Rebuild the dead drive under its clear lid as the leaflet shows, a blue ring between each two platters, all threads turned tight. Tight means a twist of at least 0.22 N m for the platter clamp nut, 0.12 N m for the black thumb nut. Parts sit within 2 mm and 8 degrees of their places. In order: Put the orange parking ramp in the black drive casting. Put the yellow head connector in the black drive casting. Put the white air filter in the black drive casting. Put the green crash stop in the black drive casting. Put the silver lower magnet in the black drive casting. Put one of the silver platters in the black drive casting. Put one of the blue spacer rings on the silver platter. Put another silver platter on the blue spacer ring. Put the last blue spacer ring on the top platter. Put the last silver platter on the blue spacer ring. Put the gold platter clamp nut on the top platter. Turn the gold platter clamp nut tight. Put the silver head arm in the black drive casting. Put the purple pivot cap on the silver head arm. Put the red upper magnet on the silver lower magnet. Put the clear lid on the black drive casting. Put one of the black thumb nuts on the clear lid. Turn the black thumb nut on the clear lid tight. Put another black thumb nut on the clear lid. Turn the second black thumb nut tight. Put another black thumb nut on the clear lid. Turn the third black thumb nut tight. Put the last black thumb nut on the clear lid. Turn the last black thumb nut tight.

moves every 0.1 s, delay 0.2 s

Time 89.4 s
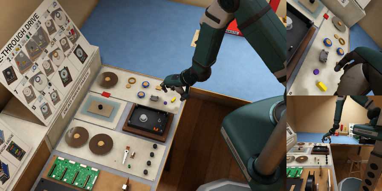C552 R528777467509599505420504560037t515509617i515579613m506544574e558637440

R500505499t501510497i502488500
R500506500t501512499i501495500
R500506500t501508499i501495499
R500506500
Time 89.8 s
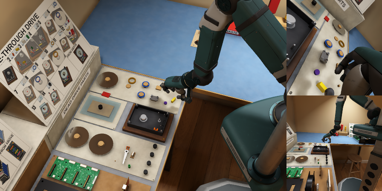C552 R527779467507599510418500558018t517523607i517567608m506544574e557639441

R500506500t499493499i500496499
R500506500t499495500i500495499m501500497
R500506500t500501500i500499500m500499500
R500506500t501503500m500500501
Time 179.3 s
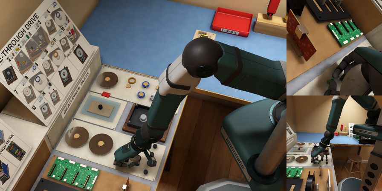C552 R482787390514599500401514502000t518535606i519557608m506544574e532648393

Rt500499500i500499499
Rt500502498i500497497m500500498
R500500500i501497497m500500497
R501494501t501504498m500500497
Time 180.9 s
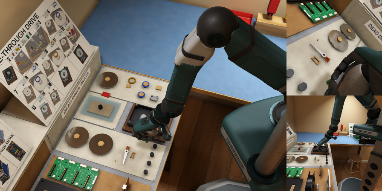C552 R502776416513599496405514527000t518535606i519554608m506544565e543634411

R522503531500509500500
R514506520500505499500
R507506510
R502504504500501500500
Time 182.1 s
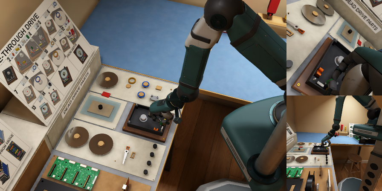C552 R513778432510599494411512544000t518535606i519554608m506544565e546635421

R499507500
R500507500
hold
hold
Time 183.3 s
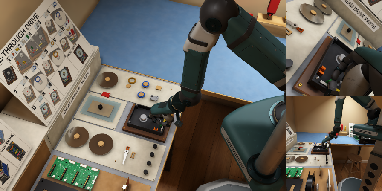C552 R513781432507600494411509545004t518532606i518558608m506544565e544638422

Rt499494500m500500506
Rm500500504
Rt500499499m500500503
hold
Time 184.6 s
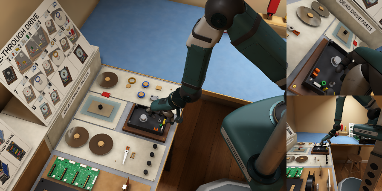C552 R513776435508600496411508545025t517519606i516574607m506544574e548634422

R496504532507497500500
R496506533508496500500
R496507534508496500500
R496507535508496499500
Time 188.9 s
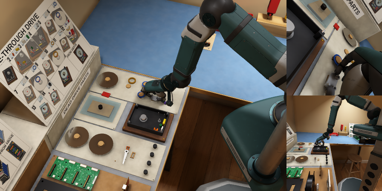C552 R508788470507599513412500547018t517523606i517569608m506544566e548650440

Rt499498500i499504500m500500504
Rm500500506
Rm500500506
R500497500m500500504
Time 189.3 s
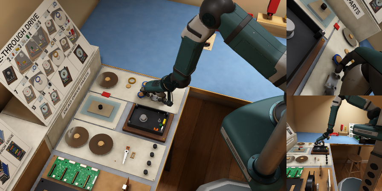C552 R508788470507599513412500547025t516519607i517574608m506543570e548650440

R500493500
R500490500
R500489500m500500501
R501492500
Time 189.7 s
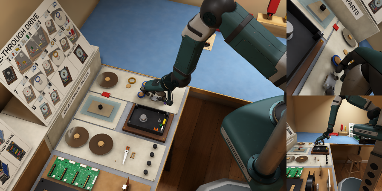C552 R508786470507599513412500547025t516519607i516574608m506543574e549648439

R501495500
hold
R500500500
hold
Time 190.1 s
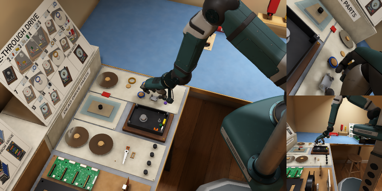C552 R508784470507599513412500547025t516519607i516574608m506543574e550646439

R500503500
R500506500
R499510500500499500500
R499511500501499500500
R500509500
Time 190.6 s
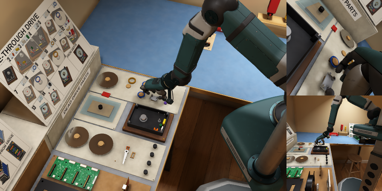C552 R508786470507599513412500547025t516519607i516574608m506543574e549648439

R500504500
hold
hold
hold
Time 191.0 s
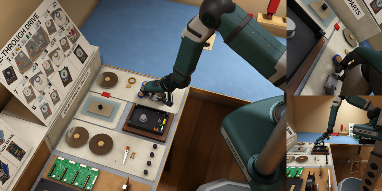C552 R507788470507599513411500546025t516519607i516574608m506543574e548650440

Rt501505500i501495500
hold
Ri501495500
Ri500495500
Rt500502500i500495500
Rt500499499i500499499
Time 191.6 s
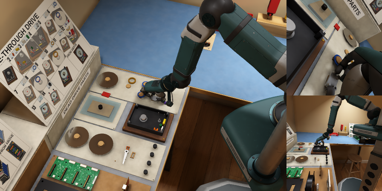C552 R507788470507599513411500546018t517523607i517569608m506543574e548650440

Rt500502498i501497498m500500498
Rt500503498m500500497
Rt500505499i501495499m500500497
Rm500500497
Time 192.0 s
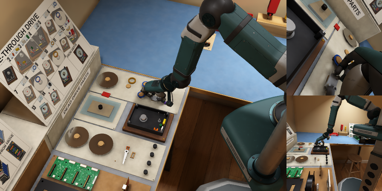C552 R508788470507599513411500546018t517523606i517568608m506543573e548650440

R500500501499501500500m500500497
Rm500500497
hold
Rm500500497
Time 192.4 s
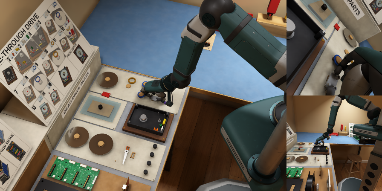C552 R507788470507599513412500547018t517523607i518568608m506544569e548650440

hold
Rm500500497
hold
Rt500502499i500497499m500500499
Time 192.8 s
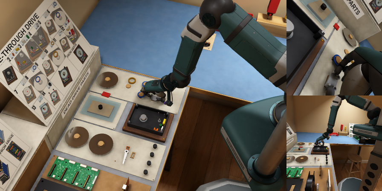C552 R507788470507599513412500547018t517523607i518568608m506544565e548650440

Rt500499500i500499500m500500501
Rt500498500i500502500
Rt500495500i500505500
Rt499496500m500500501
Ri499504500m500500504
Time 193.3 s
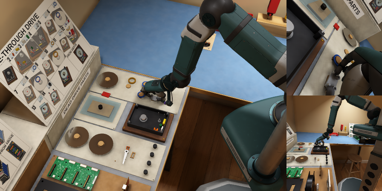C552 R507788470507599513412500547020t517522607i517569608m506544566e548650440

Rm500500506
Rt500501499m500500506
R500497500m500500504
R500493500
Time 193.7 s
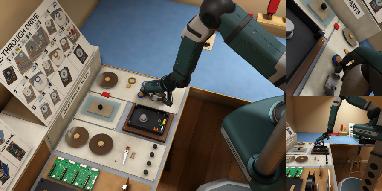C552 R507788470507599513412500547025t516518607i517574608m506543571e548650440

R500490500m500500501
R500489500m500500501
R501492500
R500495500
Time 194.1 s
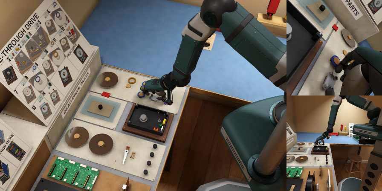C552 R507785470507599513412500547024t516519606i516574608m506543573e549647439

hold
R500500500
hold
R500500499499500498500
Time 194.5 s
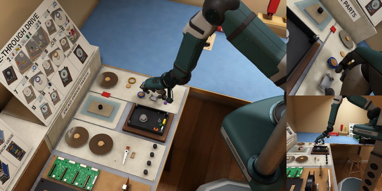C552 R507784470507599513412500547024t516519606i516574608m506543574e549646439

R499501499496500495500
R497502498494499492500
R496503498492499490500
R497505497493499492500
R498509498
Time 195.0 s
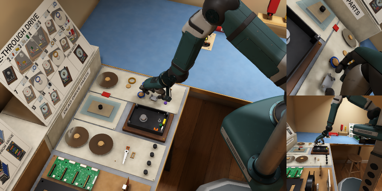C552 R507784470514599507412510546024t516519606i516574608m506543574e549646438

R500509499499500499500
R500505500
Ri500501500
hold
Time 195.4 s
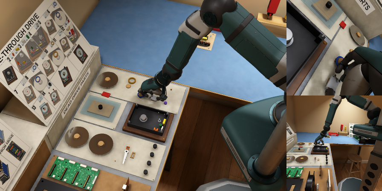C552 R507787469520598502412516545024t516520606i516573608m506543574e548648439

Ri500502500
Rt501504500i501496500
hold
hold
Rt500503500i500496501
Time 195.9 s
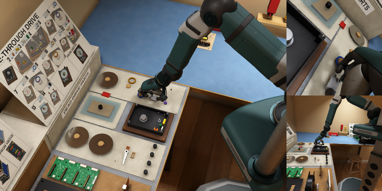C552 R506787469519598503412516545021t517521606i517572607m506543574e548648439

Ri500496501
Rt500503501i500496501
Rt501503501i500500499
Rt501503500i500501499
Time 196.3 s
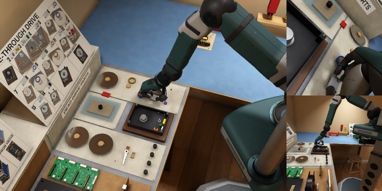C552 R507787469520598502412517545016t517524606i517567608m506543574e548648439

Rt501504500
hold
Rt501503501
hold
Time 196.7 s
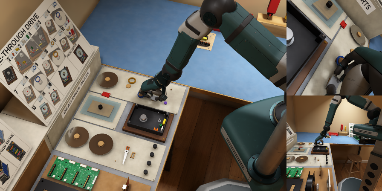C552 R507787469520598502412517545013t517528605i517568607m506543574e548648439

Rt500498501
Rt500499500i500497500m500500499
Rt500502499i501495498m500500497
Rt500504499i501494498
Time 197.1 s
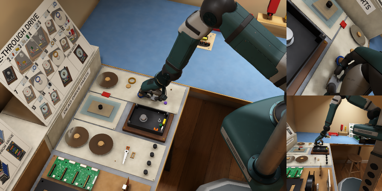C552 R507787469520598502412517545012t517529606i517568607m506543574e548648439

Rm500500497
Rt500504499i500496499m500500497
R500497500m500500497
R500491499t500500502i500498502m500500504
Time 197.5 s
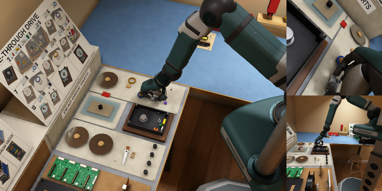C552 R507787469520598502412517545006t517532605i518562606m506543570e548648439

R501487496500499500500t500501502i500498502
R502489493t500502502i500497502
R502495494t500503501i500496501
Rt500503500i500495500
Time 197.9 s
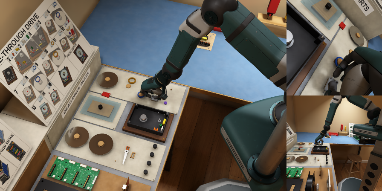C552 R507784468520598502412517545003t517534606i518560607m506543573e549645437

Rt500503500i501495500
Ri501495500
Rt500502500i500496500
R501499501501499500500t500487500i498515500
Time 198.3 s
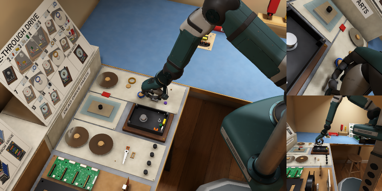C552 R507783467520598502412517544000t517538607i519555608m506543574e549644437

R502498503502497499500t499482500i497521499
R502498504502496499500
R502499504502496499500t499491501i499509499
R502499504502496499500t500496500
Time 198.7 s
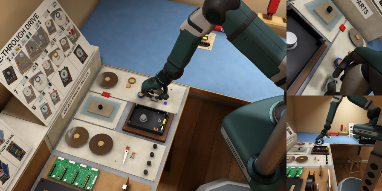C552 R508783467521598504411517542016t517525607i517569608m506543574e549644437

R502499504503495498500
R502500504502495498500
hold
hold
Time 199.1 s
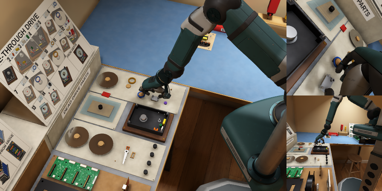C552 R508782469522597509409517537025t517519607i516574607m506543574e550644438

hold
R499503497
R498508495500499501500
R498512496
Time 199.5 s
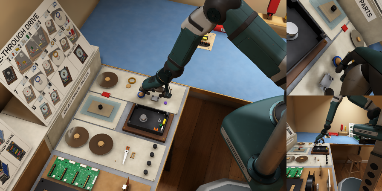C552 R509783469523597510408518536025t517519607i516574607m506543574e550644438

R499512498
hold
R501503500
hold
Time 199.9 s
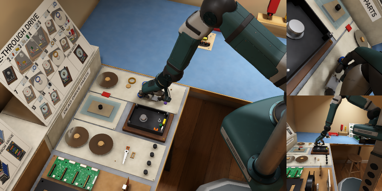C552 R508787468522597510408517535025t517519607i516574607m506543574e548648438

hold
hold
hold
Rt500505500i500495501
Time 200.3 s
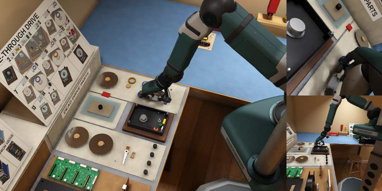C552 R508787468522597510408517535025t517519607i516574607m506543574e548648438

hold
Ri500495500
Rt500499500i501494500
Rt500496500
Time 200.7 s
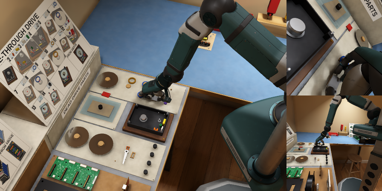C552 R508787468522597510408517535018t517523607i517570608m506543574e548648438

Rt500500499i500499499
R500500500t500504498i500499498m500500498
Rt500504499i500499498m500500497
R500498500t500505499i501495498m500500497
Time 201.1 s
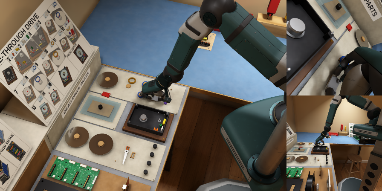C552 R508787468522597510408517535018t517522606i517567608m506543573e548648438

R500493499i501493498m500500497
R501488497t500504499m500500497
R502487493m500500497
R503489488t499505498i501493497m500500497
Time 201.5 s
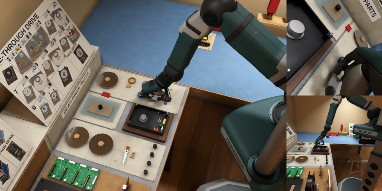C552 R508785468522597510408517535018t517523607i517568608m506543569e549646437

R504488479499499501500
R506487472498499501500m500500497
R505489474
R504493480498500500500
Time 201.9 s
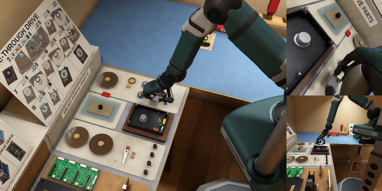C552 R510780460521597509407516534017t517523607i517568608m506543566e549640433

R503494481498500500500m500501498
R504493479498499501500
R506493473
R506495471498499501500
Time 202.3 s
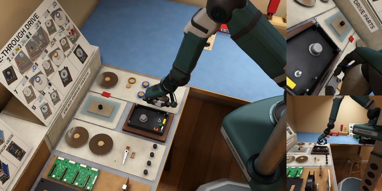C552 R511777451520598507407516533018t517523607i517568608m506544563e550636429

R504500479498499500500
R502504489
R500503496
hold
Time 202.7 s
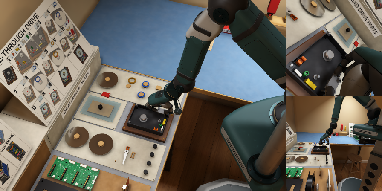C552 R513777443519598505407517532018t517523607i517568608m506544563e549634425

hold
hold
R500503500500498499500
R500507499500497497500
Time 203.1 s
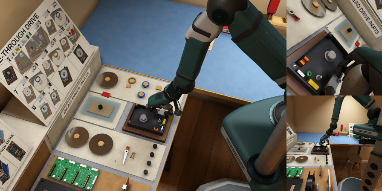C552 R513777443519598505407517532018t517523607i517568608m506544563e549634425

R500509499500497497500
R500509500
R500508500
R501507500
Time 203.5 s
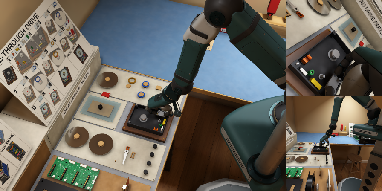C552 R513780442522597506406520528018t517523607i517568608m506544563e547637425

hold
R500501500
hold
hold
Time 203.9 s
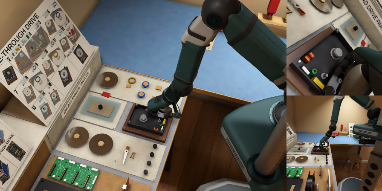C552 R513782443522597506406520528018t517523607i517568608m506544563e546638426

Rt499503499i501497499
Rt500500499i500499500
Rt500498500i500502500
Rt500497500i500503500
hold
Rt500500499i500502500m500499504
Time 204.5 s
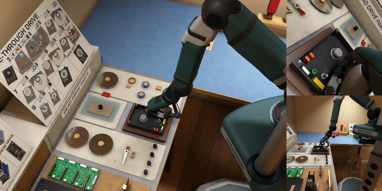C552 R513782442522597506406520528019t517522607i517569608m506544563e546638426

R500497500m500500506
R500491500m500500506
R501490500m500500506
Rm500499505
